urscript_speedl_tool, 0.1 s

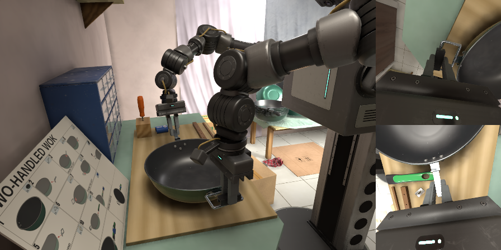R -71 363 852, 11 96 -27, -94 0 -35, 13. L 80 357 446, 0 100 0, -35 0 94, 19. Base. Camera 475, -2 36 93, 100 5 0

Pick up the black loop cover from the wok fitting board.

speedl(in_tool([0.000, 0.000, 0.000, 0.00, 0.00, 0.00]), a=5) # right
rq_move(254) # right
speedl(in_tool([0.000, 0.000, 0.018, 0.00, 0.00, 0.00]), a=5) # left
rq_move(255) # left
set_base([0.000, 0.000, 0.00])
